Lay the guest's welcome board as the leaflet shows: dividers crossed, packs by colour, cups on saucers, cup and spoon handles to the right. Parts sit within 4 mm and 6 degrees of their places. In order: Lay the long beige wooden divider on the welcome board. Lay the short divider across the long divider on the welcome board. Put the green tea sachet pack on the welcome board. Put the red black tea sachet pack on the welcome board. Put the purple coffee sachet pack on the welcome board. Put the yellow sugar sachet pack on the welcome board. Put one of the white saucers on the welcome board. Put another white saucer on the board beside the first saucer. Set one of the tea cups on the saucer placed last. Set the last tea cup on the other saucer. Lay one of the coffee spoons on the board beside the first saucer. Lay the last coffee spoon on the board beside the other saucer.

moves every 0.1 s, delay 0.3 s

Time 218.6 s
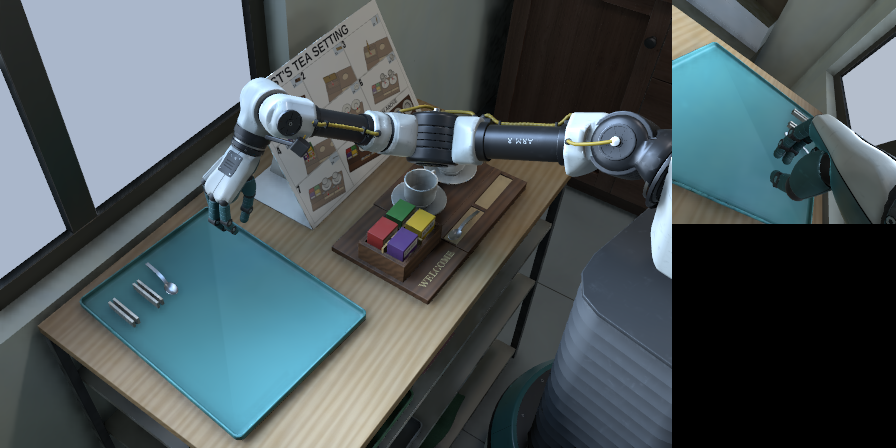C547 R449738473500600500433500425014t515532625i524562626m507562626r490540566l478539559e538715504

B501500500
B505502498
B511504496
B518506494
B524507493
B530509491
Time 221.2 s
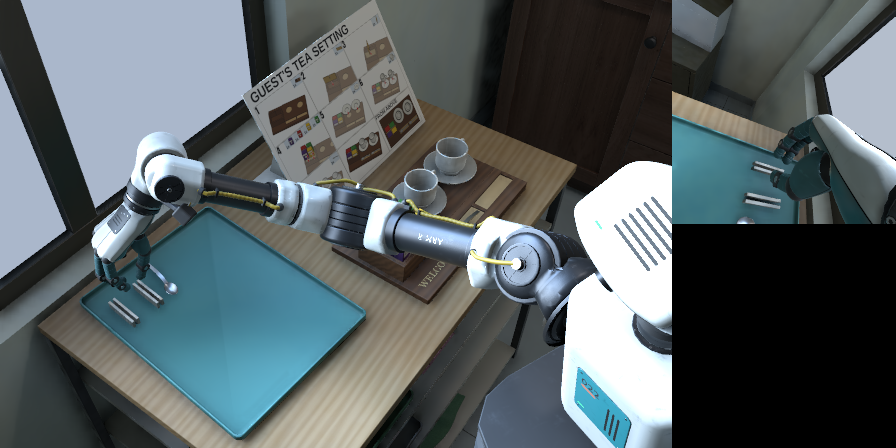C547 R407738440500600500420500439014t515532625i524562626m507562626r490540566l478539559e501715454

hold
hold
hold
hold
R506501516500498500500
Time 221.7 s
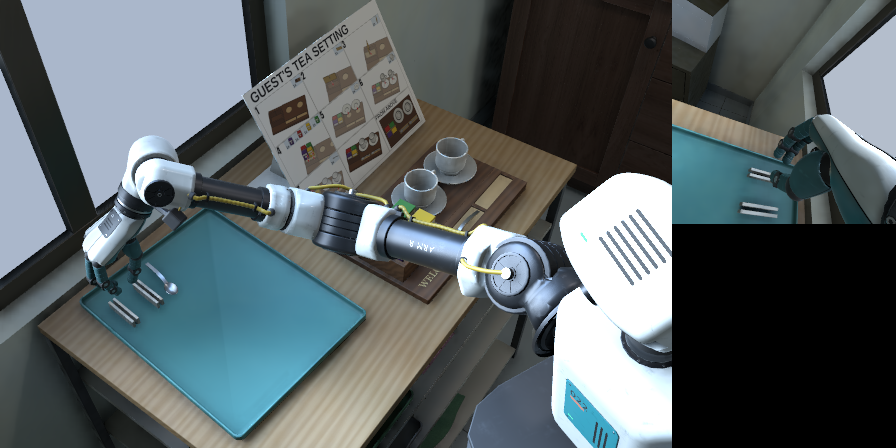C547 R405738439500600500420500440014t515532625i524562626m507562626r490540566l478539559e499715451

R512505535500496500500
R517516553500495500500
R518527557500495500500
R515531546500496500500
R510527529500497500500
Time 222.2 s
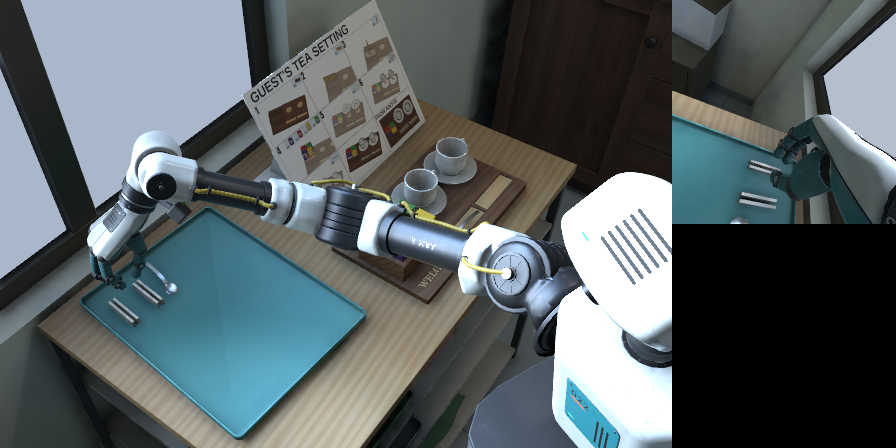C547 R406739445500600500421500438014t515532625i524562626m507562626r490540566l478539559e500713454

R506515512
R504505503
hold
hold
hold
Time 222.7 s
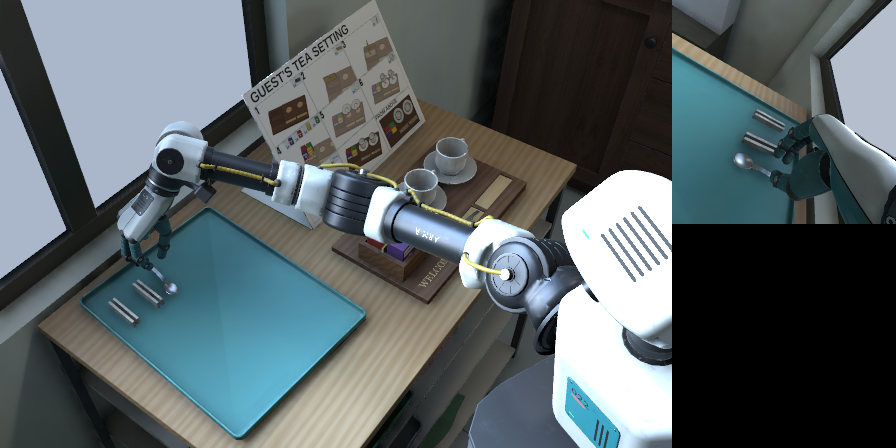C547 R410752464500600499425500434014t515532625i524562626m507562626r490540566l478539559e503711458

hold
hold
hold
R504497499
hold
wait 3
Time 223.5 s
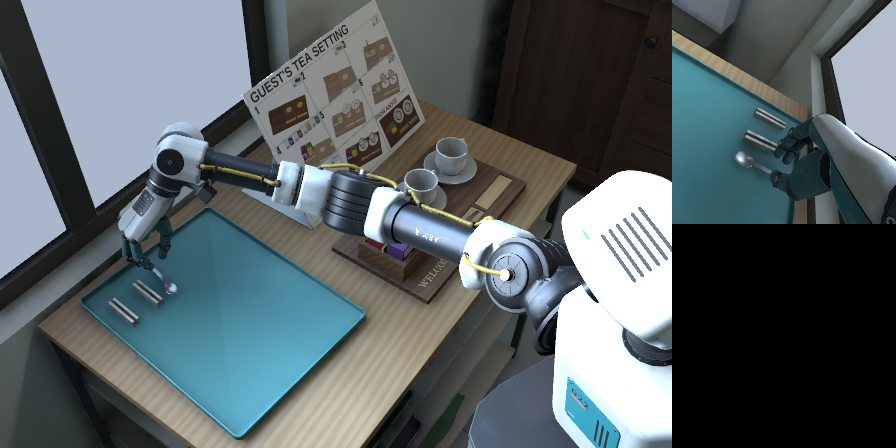C547 R411752464500600500425500434014t515532625i524562626m507562626r490540566l478539559e503711458

R502510497500499501500
R501522496500498501500
R502529496500498500500
R502524497
R503514498
hold
